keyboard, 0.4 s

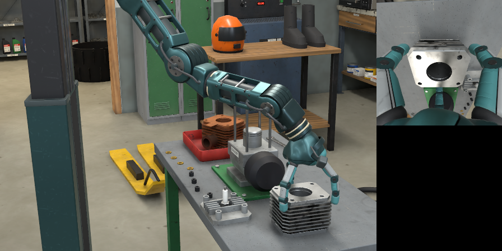R 260 577 1259, 0 100 0, -96 0 28, 131, tips 0 -74 153, 64 37 153, -64 37 152. Base. Camera 664, -1 30 95, 100 3 0

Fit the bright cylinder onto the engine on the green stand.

> x22 thumb 0 48 -4 index -59 -33 -13 middle 58 -34 -13
